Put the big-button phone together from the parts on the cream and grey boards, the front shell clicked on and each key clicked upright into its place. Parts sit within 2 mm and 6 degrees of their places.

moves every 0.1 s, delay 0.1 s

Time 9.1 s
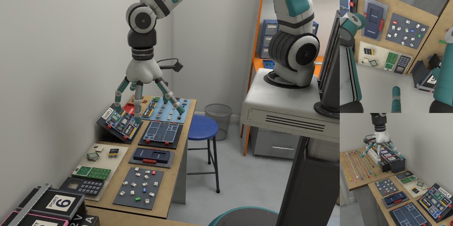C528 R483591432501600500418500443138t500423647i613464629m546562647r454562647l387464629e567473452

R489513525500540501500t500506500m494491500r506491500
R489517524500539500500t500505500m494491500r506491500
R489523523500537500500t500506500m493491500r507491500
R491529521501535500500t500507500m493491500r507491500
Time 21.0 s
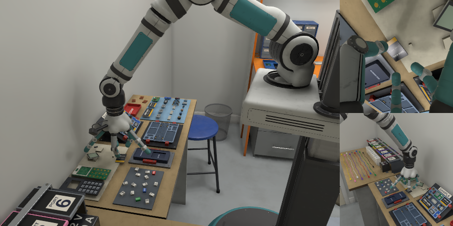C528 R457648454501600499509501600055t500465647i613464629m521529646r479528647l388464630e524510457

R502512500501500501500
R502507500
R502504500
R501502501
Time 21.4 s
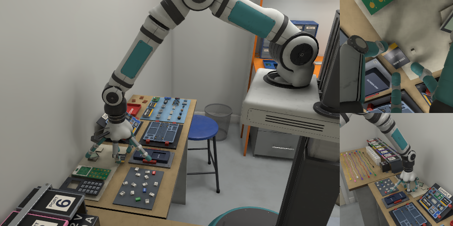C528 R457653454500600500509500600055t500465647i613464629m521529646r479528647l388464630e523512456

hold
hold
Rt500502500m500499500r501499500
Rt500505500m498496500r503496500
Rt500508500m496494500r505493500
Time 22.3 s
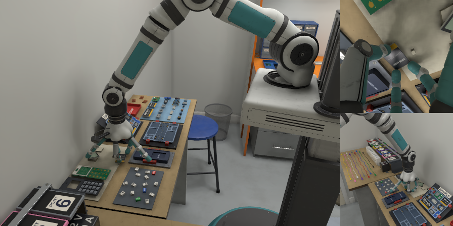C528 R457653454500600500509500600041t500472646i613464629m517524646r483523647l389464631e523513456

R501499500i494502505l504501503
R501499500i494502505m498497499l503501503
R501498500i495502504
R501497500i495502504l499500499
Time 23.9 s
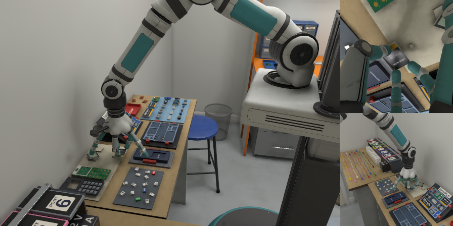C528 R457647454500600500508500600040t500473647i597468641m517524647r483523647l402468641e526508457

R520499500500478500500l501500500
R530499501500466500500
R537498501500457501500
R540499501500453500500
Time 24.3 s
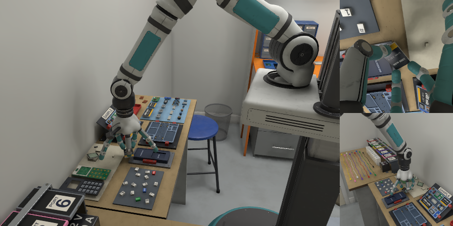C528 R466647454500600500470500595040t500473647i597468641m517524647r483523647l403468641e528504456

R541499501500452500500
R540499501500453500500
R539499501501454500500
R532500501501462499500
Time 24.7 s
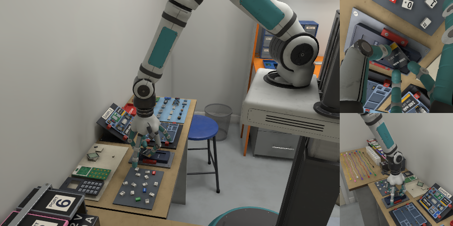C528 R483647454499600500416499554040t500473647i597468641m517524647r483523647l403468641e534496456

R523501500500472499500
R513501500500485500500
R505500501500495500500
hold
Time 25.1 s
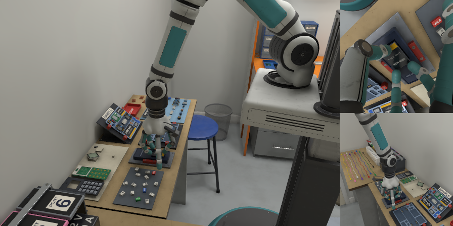C528 R491647454499600501402499521040t500473647i597468641m517524647r483523647l403468641e537493456

hold
R501501500502501495500
R501503501503501491500
R501504501503500493500
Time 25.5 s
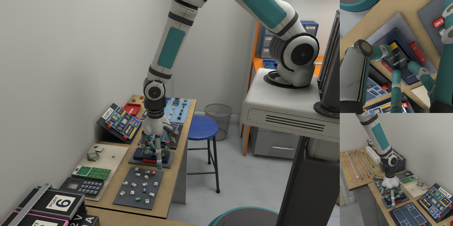C528 R491648454506600503403505522040t500473647i597468641m517524647r483523647l403468641e535496455

R501502501
R500500499500500500500
R499500499
R498500499
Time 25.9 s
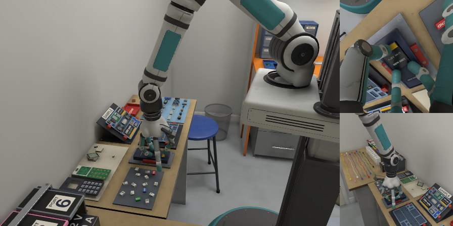C528 R491649454508600504403507522040t500473647i597468641m517523647r483523647l403468641e534497455

R498500499499500501500
R500499500498500504500
R502500501498500506500
R503501502498500506500
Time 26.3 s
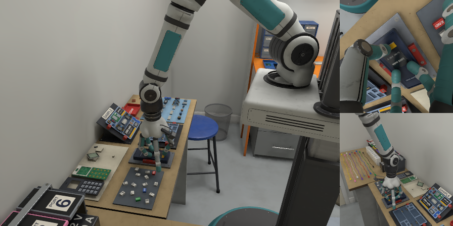C528 R491649453505600502402504521040t500472647i597468641m516522646r483522647l403468641e534497455

R503501502498500505500
Rt500503498i504499498m499500499r501499499l496499498
Rt500498499i511497493m501502500r498502499l490497493
Rt500495500i514496489m503504500r497504500l488496491
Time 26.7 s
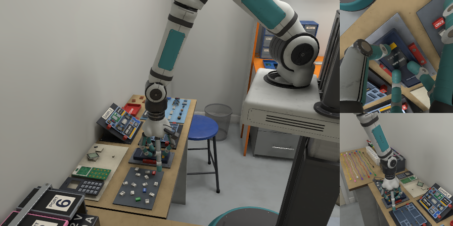C528 R491650453499600500402499521040t500472646i602467638m517523646r484523646l399467638e535495456

Rt500495500i511496491r497504500l489497491
Rt500495501
Rt500496500
Rt500499500l498499498
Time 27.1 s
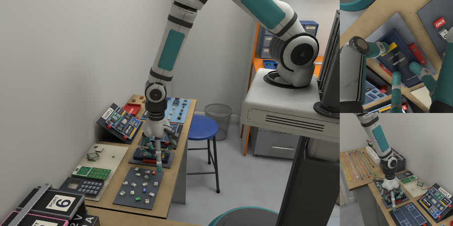C528 R491650454499600500402499521051t500466646i613463629m520527646r481527646l388464630e535495456

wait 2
R501495500
R499491501500500502500
R490491503501500508500
R482496505503500512500
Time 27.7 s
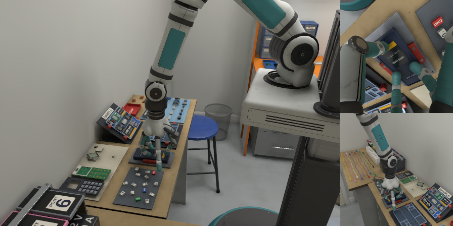C528 R490648454497600501402497521050t500466646i613463629m520527646r481527646l388463629e537493456

R486506503502500510500
R495516500
R500513500
R499507501
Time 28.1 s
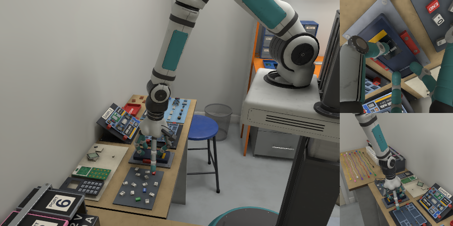C528 R486650455487599503403487521048t500470644i613463629m520527646r481527646l388463629e535495456

R497497501t500496504
R499487501500501500500t500495504
R511487500499501494500t500496503
R521491498497500489500t500499500
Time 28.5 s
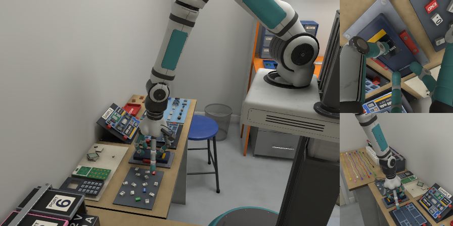C528 R485647455489599503403489522051t500466647i613463629m520527646r481527646l388463629e538493456

R517496497498500491500t500501499
hold
hold
hold
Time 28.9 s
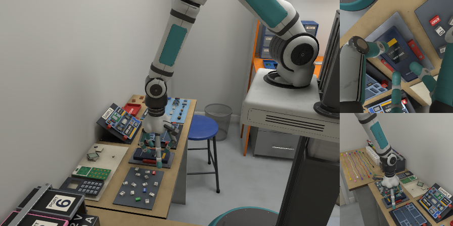C528 R491646454499600501402499522051t500466647i613463629m520527646r481527646l388463629e538493456

R502499500500499501500
R503499500500498502500
R502505500
R501510500
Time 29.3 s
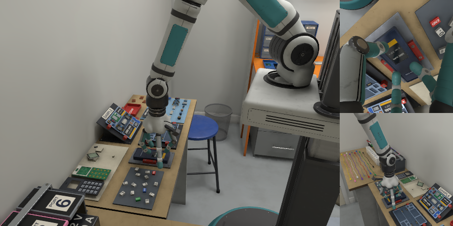C528 R491646453498600501402498520050t500467647i613463629m520527646r481527646l388463629e538492456

R498509501
R495503502
R494500502
R493499502
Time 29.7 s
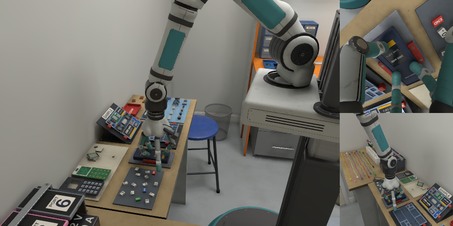C528 R490649454498600501402498520050t500467647i613463629m520527646r481527646l388463629e536495456

R493500502
R494500502
R497499501
R501499501
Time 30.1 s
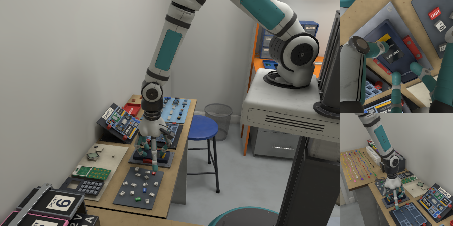C528 R486650454498600501402498520050t500467647i613463629m520527646r481527646l388463629e535496456

R509498499
R516496498
R513492498
R506490499
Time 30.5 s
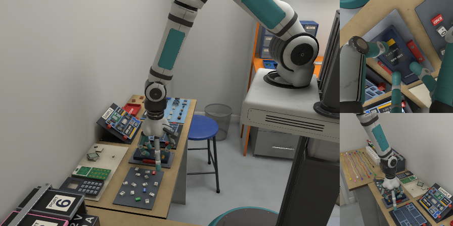C528 R490649454498600501402498520050t500467647i613463629m520527646r481527646l388463629e536495456

R504494500499500499500
R505499500499500498500
hold
R502500500500500499500
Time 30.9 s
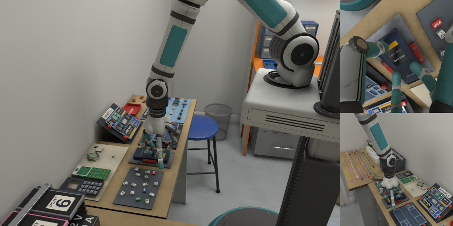C528 R492647453499600500402499520050t500467647i613463629m520527646r481527646l388463629e538493456

hold
hold
R500502500500500502500
R498506500500500503500
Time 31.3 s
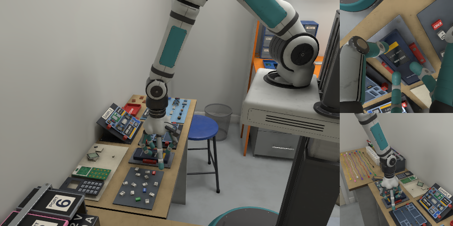C528 R492647453500600500402500520050t500467647i613463629m520527646r481527646l388463629e537493456

R496505501
R492502502
R490500503
R490500503
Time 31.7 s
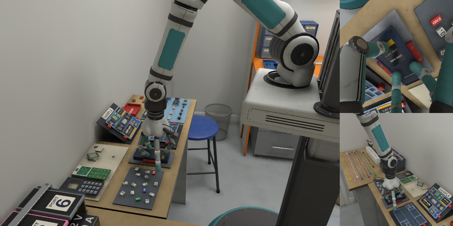C528 R488650454498600500402498520050t500467647i613463629m520527646r481527646l388463629e535495456

R491500503
R492501503
R495500502
R501499500
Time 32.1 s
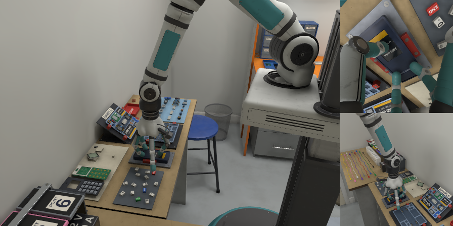C528 R485650455498600500402498520051t500466647i613463629m520527646r481527646l388463629e534497457

R513498498
R522495497
R517492498
R507490499
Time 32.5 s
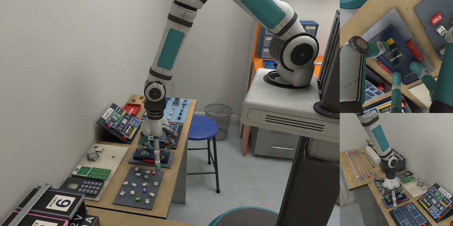C528 R491648454497600500402497520050t500466647i613463629m520527646r481527646l388463629e537494456

R504494500500500499500
R505498500500500497500
R505500500
hold
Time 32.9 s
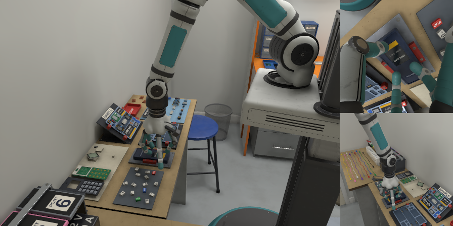C528 R492647453500600500402500520050t500466647i613463629m520527646r481527646l388463629e538493456

hold
hold
R500503500500500502500
R498506500500500503500
R496505501
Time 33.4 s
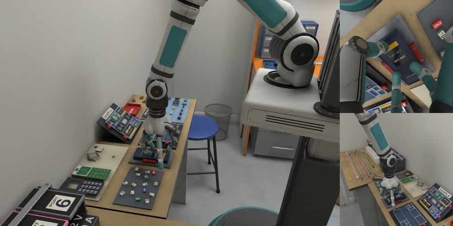C528 R492648453499600500402499520050t500466647i613463629m520527646r481527646l388463629e537493456

R492502502
R491501503
R491501503
R491500502
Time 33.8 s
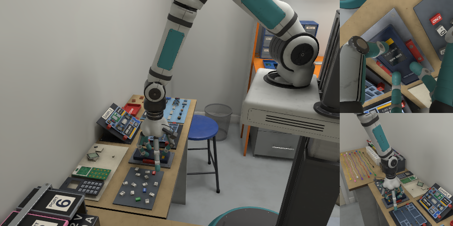C528 R488650454498600500402498520050t500466647i613463629m520527646r481527646l388463629e535496456

R491500502
R491500503
R492500503
R495500502
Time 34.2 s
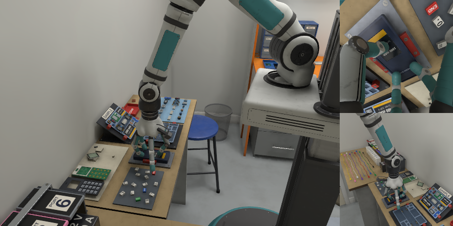C528 R484650455498600500402498520051t500466647i613463629m520527646r481527646l388463629e533498457

R501500500
R516498497
R528495495
R522491497
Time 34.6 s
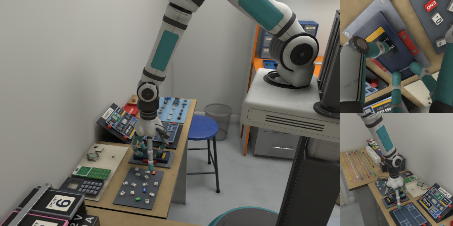C528 R487650454498600500402498520050t500467646i613463629m520527646r481527646l388463629e535495456

R510490499
R505494500500500499500
R505499500500500498500
R505500500500500498500
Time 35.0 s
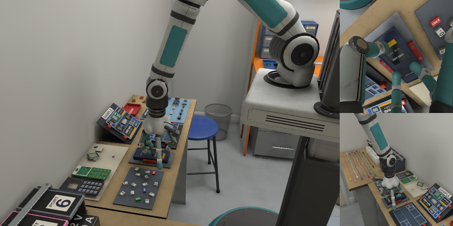C528 R491647453498600500402498520050t500467646i613463629m520527646r481527646l388463629e538493456

hold
R501499500
hold
hold
hold
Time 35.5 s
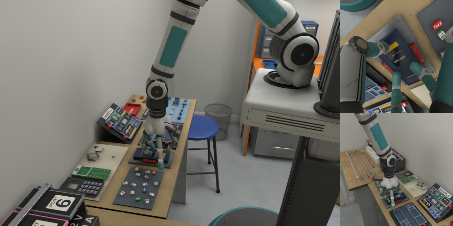C528 R492647453500600500402500520050t500467646i613463629m520527646r481527646l388463629e537493456

R500503501500500501500
R498506501500500503500
R494505501
R491502502
R490501503
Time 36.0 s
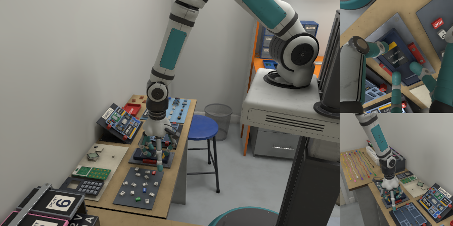C528 R490649453497600500402497520050t500467646i613463629m520527646r481527646l388463629e536495456

R489500503
R488500503
R489501503
R490501503
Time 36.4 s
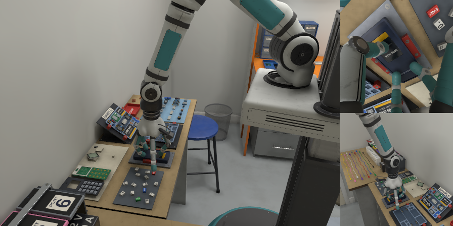C528 R485650454497600500402497520050t500467646i613463629m520527646r481527646l388463629e534497457

R490501503
R494501502
R501501501
R519499497
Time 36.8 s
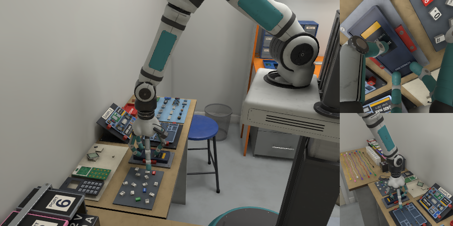C528 R481650455498600500402498520051t500466647i613463629m520527646r481527646l388463629e533498457

R533495494
R527491496
R512489499500500500500
R505494500500500498500
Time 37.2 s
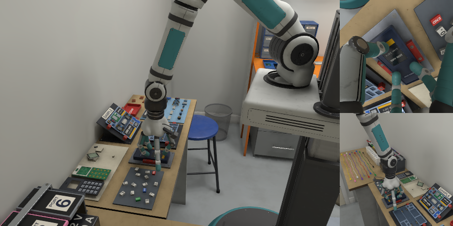C528 R490648454497600500402497520050t500467646i613463629m520527646r481527646l388463629e537494456

R505499500500500497500
hold
hold
hold
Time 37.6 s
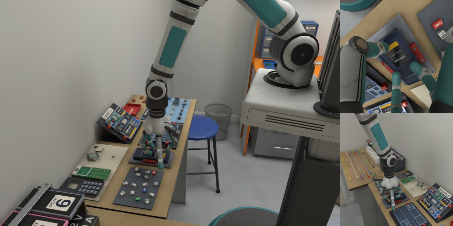C528 R492647453500600500402500520050t500467646i613463629m520527646r481527646l388463629e537493456

R488498503501500508500
R477500505502500514500
R483512504502500511500
R494523501
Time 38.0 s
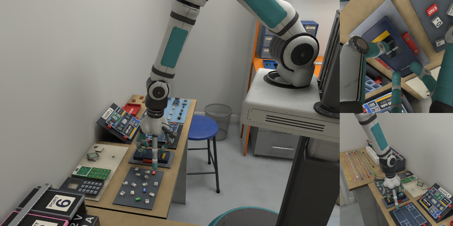C528 R485649455487599503403487520050t500467646i613463629m520527646r481527646l388463629e536495456

R500518500
R497513501t500495504
R495498501t500492506
R497485501500501501500t500491506
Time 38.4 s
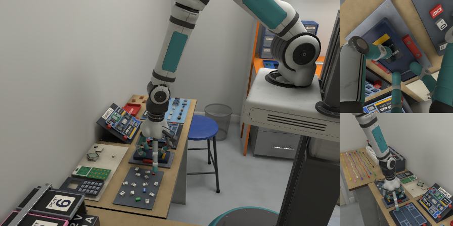C528 R486650455489599502403488520046t500473642i613463629m520527646r481527646l388463629e535496456

R512484500499500495500t500492504
R525488497498500489500t500499500
R520493497498500491500t500501499
R508497499t500502499
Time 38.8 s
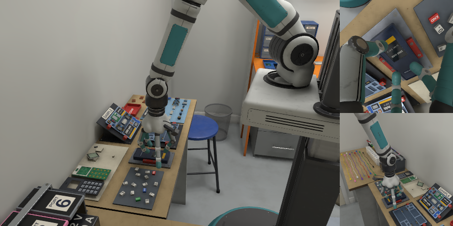C528 R491646453498600501402498520052t500465647i613463629m520527646r481527646l388463629e538492456

R502499500499500499500
hold
hold
R500499501500500502500
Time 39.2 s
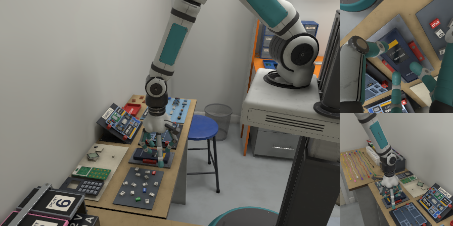C528 R492645453500600500402500520051t500466647i613463629m520527646r481527646l388463629e539492456

R499501501501500503500
R500507500
R500512500
R498509501
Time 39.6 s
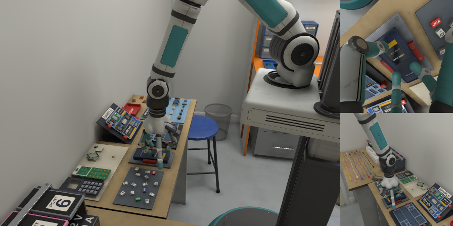C528 R491648453498600501402498520051t500466647i613463629m520527646r481527646l388463629e537494456

R494503502
R493500502
R494500502
R493500502
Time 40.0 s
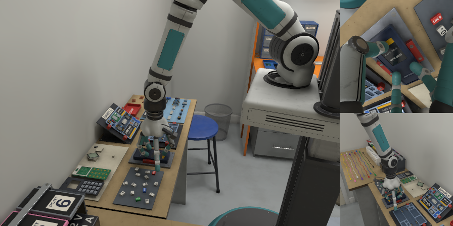C528 R488650454498600501402498520051t500466647i613463629m520527646r481527646l388463629e535496456

R493500502
hold
R501499501
R509498499
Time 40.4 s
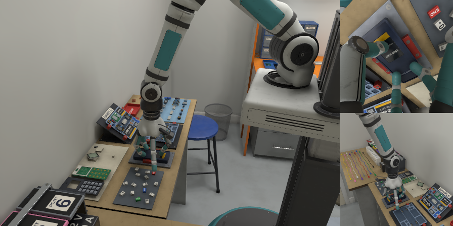C528 R486650454498600501402498520051t500466647i613463629m520527646r481527646l388463629e534496456

R516496498
R513492498
R506490499
R504494500499500499500
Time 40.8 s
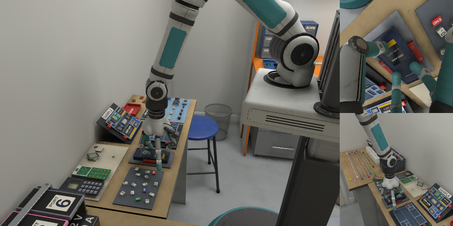C528 R491648453497600501402497520051t500466647i613463629m520527646r481527646l388463629e537494456

R506499500499500498500
R505501500500500498500
R503500500500500499500
hold
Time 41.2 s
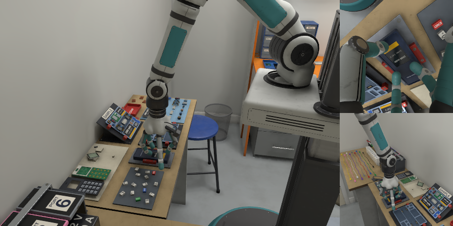C528 R492647453500600500402500520051t500466647i613463629m520527646r481527646l388463629e537493456

hold
R500502501500500502500
R498505501500500503500
R493505501
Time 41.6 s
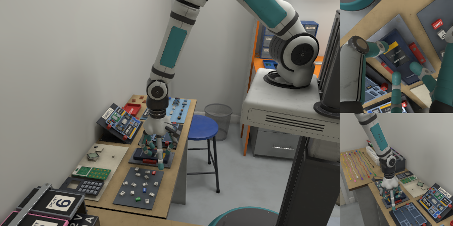C528 R492649453498600500402498520051t500466647i613463629m520527646r481527646l388463629e537494456

R488503503
R485502504
R484501504
R484501504
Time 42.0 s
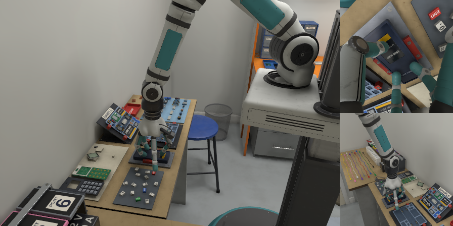C528 R486650454497600500402498520051t500466647i613463629m520527646r481527646l388463629e535496457

R485502504
R485502503t500501500
R486503503
R492503502t500502500
